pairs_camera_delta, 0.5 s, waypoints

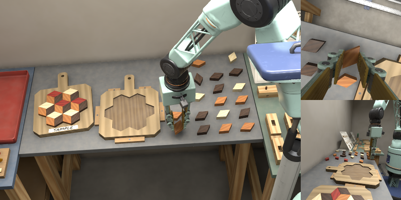R 108 92 1778, 6 65 76, -99 16 -6, 33. Base. Camera 2285, -6 -65 -76

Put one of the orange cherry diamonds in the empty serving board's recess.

position x=-167 y=-25 z=+16 rotation rx=-2.4 ry=-23.1 rz=-27.1 grip=-8 | base forward=+0 left=+0 turn_left=+0.0
